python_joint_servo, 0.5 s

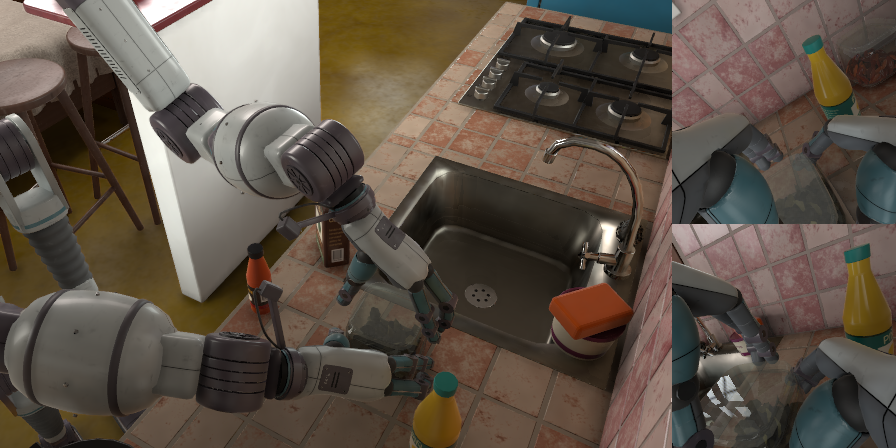R joints 47 -1 -52 55 71 -35 14, 709 317 831, -28 72 -64, 93 37 1, 119, tips 21 -14 152, 30 130 154, 6 130 155. L joints 23 19 -3 100 4 -81 26, 696 350 885, 0 0 -100, -93 -37 0, 119, tips 21 13 152, 30 -130 154, 6 -130 154. Torso joints 568. Camera 1048 -80 1559, -54 50 -67, 68 73 0
right.servo_j([0.821, -0.025, -0.900, 0.963, 1.237, -0.609, 0.239])
right.gripper.move(0.119)
right.move_thumb(0.021, -0.014, 0.152)
right.move_index(0.030, 0.130, 0.154)
right.move_middle(0.006, 0.130, 0.155)
left.servo_j([0.405, 0.324, -0.053, 1.742, 0.070, -1.419, 0.453])
left.gripper.move(0.119)
left.move_thumb(0.021, 0.013, 0.152)
left.move_index(0.030, -0.130, 0.154)
left.move_middle(0.006, -0.130, 0.154)
torso.move(0.568)

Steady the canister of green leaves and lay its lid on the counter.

right.servo_j([0.823, -0.026, -0.911, 0.954, 1.248, -0.601, 0.236])
right.gripper.move(0.116)
right.move_thumb(0.021, -0.010, 0.153)
right.move_index(0.030, 0.126, 0.155)
right.move_middle(0.006, 0.126, 0.155)
left.servo_j([0.403, 0.324, -0.053, 1.740, 0.070, -1.416, 0.453])
left.gripper.move(0.116)
left.move_thumb(0.021, 0.010, 0.153)
left.move_index(0.030, -0.126, 0.155)
left.move_middle(0.006, -0.126, 0.154)
